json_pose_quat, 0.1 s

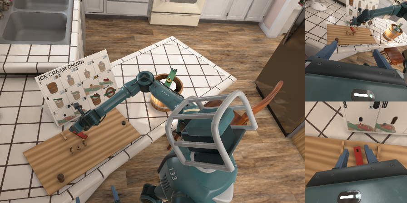R 623 -219 69, 55 -18 -81, -30 -95 0, 47. L 356 166 298, 44 -77 -45, -84 -53 10, 110. Base. Camera 227 438 1150, 3 -66 -75, -97 -21 15
{"right": {"position": [0.623, -0.219, 0.069], "rotation": [0.047, 0.941, -0.145, 0.302], "gripper": 0.047}, "left": {"position": [0.356, 0.166, 0.298], "rotation": [0.287, 0.759, -0.389, 0.437], "gripper": 0.110}, "base": [0.000, 0.000, 0.000]}

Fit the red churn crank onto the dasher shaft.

{"right": {"position": [0.623, -0.219, 0.050], "rotation": [0.049, 0.942, -0.140, 0.300]}, "left": {"position": [0.357, 0.166, 0.298]}}
